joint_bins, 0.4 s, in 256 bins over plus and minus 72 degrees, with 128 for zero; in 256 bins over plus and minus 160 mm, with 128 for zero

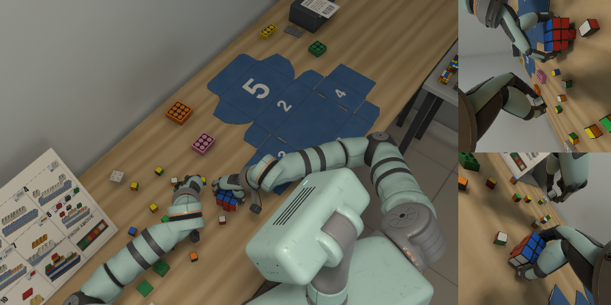R joints 63 45 -61 118 63 -81 71, 469 -34 33, 0 1 -100, 80 61 0, 53, tips 13 6 104, 20 71 105, 5 71 106. L joints 59 47 -53 125 45 -85 26, 528 77 104, 66 27 -70, -39 92 -1, 7, tips 12 -25 104, 13 -51 106, 6 -38 53. Torso joints 184. Base. Camera -49 247 1185, 47 -26 -84, -49 -87 -1

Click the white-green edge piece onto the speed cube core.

128 128 128 128 128 127 129 110 132 162 113 127 113 124 127 114 122 128 128 128 128 128 128 128 0 128 128 128 128 128 128 128 128 128 128 128 128 128
